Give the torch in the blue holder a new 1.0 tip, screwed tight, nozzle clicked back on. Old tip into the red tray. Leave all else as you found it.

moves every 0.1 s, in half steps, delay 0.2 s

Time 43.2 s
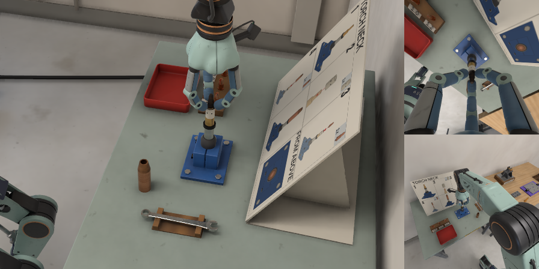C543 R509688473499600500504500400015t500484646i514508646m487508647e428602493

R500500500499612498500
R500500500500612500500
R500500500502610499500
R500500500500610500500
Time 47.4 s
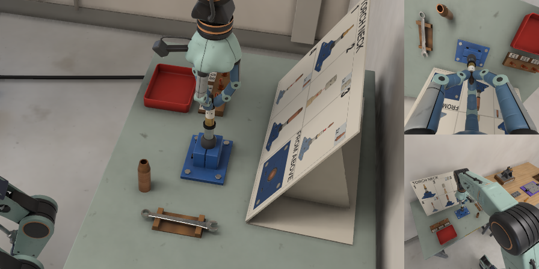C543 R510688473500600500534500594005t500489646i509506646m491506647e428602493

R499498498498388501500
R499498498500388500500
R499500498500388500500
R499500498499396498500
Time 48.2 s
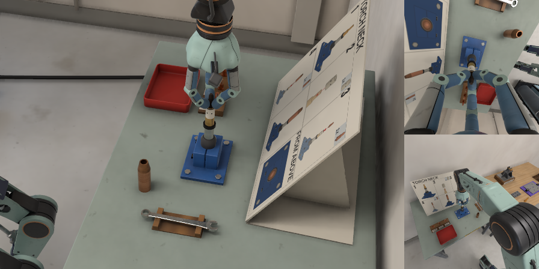C543 R510688473500600500411500546005t500489646i508506646m491506647e428602493

Rt501507497i491496495m512493493
R499500498500502500500t500502499i497499499m504497498
R499500498500506500500t500499500i501501500m499500500
R499500498500516500500t500497500i503502500m497502500
R500500500500550500500t500497500
R500500500500588500500
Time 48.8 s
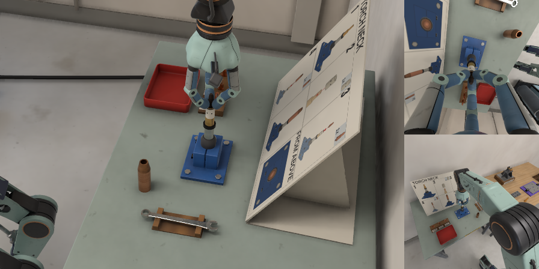C543 R509688473500600500412500547007t500488646i509506646m490506647e428602493

R500500500500608500500t500500499
R500500500500612500500t500500499i502501500m498501500
R500500500500612500500t500499500
R500500500500610500500t500499501
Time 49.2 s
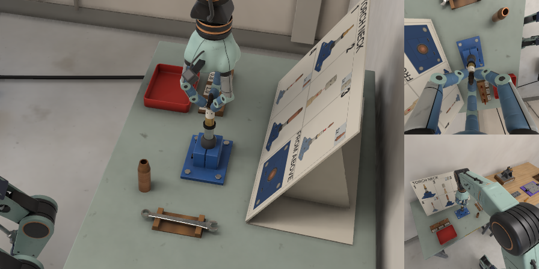C543 R509688473500600500450500587012t500485646i511507646m488508647e428602493

R501500502500612500500
R501500502500612500500i501500501m499499500
R500500500500610500500
R500500500502612499500
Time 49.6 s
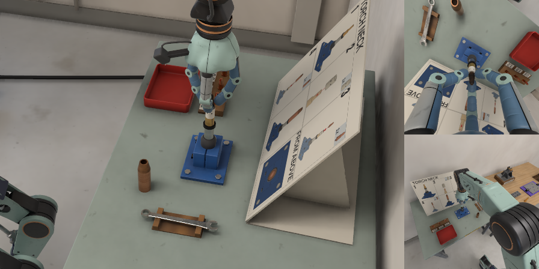C543 R509687473500600500530500595015t500484646i513508646m487509647e428602494

R500500500502612499500
R500500500500612500500
R500500500500610500500
R500500500502610499500
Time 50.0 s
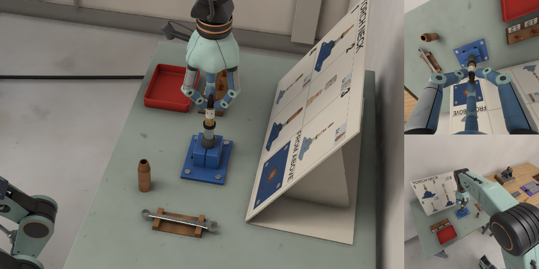C543 R509687473500600500591500541016t500484647i514508647m486508647e428602494

R500500500502610499500
R500500500500612500500
R500500500500610500500
R500500500502610499500
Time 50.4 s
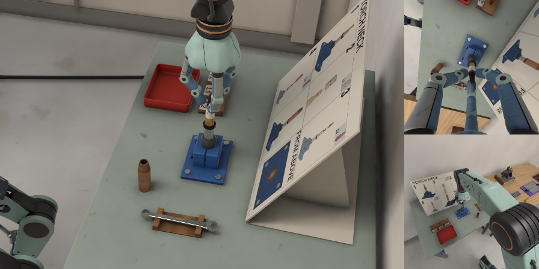C543 R509688473500600500592500461016t500484647i514508647m486508647e428602494

R500500500502608499500
R500500500500610500500
R500500500500610500500
R500500500500612500500
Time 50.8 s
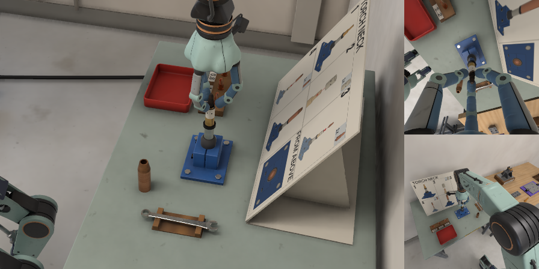C543 R509688473500600500534500406016t500484647i514508647m486508647e428602493

R500500500500612500500
R500500500500612500500
R500500500500610500500
R500500500500610500500
